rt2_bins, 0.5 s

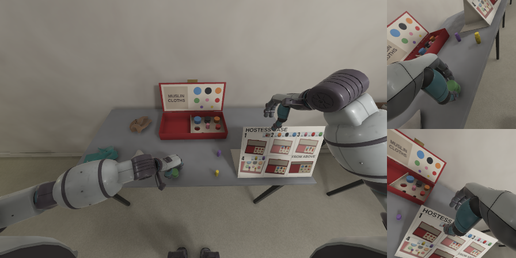R 541 -346 333, 3 0 -100, 100 -6 3, 59, tips 21 18 153, 30 98 155, 5 98 155. L 429 104 42, 0 0 -100, -77 63 0, 34, tips 21 -31 153, 30 -85 155, 6 -85 154. Base. Head 0 48. Camera 128 0 732, 67 0 -74, 0 -100 0

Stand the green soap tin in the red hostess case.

0 128 128 128 128 128 128 127 128 128 128 128 128 128 128 128 128 131 127 163 128 128 126 215 128 128 128 128 128 128 128 128 128 128 128 128 128 128
